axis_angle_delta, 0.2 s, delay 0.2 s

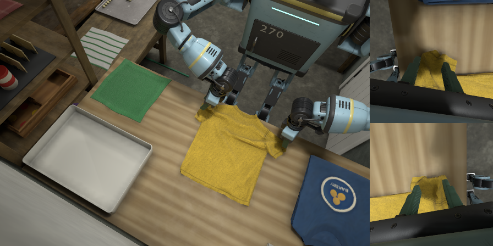R 385 -181 73, 4 -30 -95, -99 -14 1, 44. L 380 208 69, 5 20 -98, 97 -25 0, 43. Base. Camera 961 -24 991, -43 -18 -89, -47 88 4

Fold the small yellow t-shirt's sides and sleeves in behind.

right position: 0.1 -0.5 2.7; rotation: 0.92 0.09 -0.37 7.6; gripper: 4.4
left position: 0.9 0.8 2.9; rotation: -0.72 0.09 0.69 4.0; gripper: 4.4
base: 0.0 0.0 0.0
